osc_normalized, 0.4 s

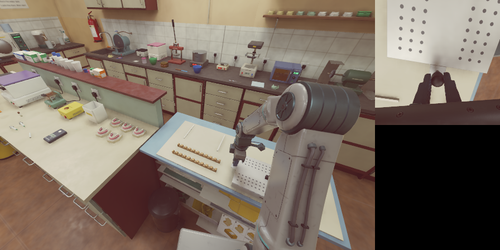R 507 0 85, 0 0 -100, -100 5 0, 21. Base. Camera 7 165 724, 75 14 -64, 18 -98 0

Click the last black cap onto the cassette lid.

[0.002, -0.001, -0.055, 0.000, 0.000, 0.000, 1.00, 0.000, 0.000, 0.000]
